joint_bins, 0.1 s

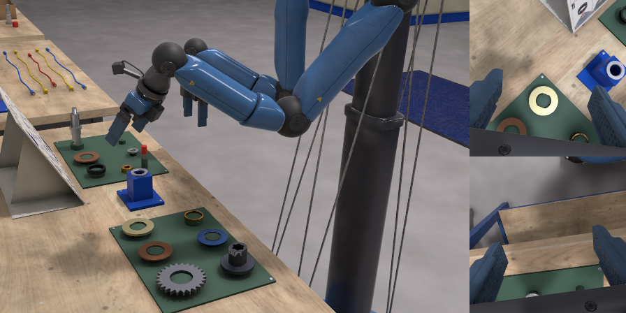R joints 47 -11 126 0 -115 -47, 265 -411 126, 0 0 -100, 0 100 0, 94. L joints -16 32 92 19 -96 147, 637 -21 275, 32 -43 -84, -82 -57 -2, 94. Torso joints 801. Base. Camera 1062 1208 782, -46 -79 -40, -87 49 3

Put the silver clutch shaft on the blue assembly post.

130 133 123 133 133 128 193 132 120 137 130 129 127 212 128 128 128 128
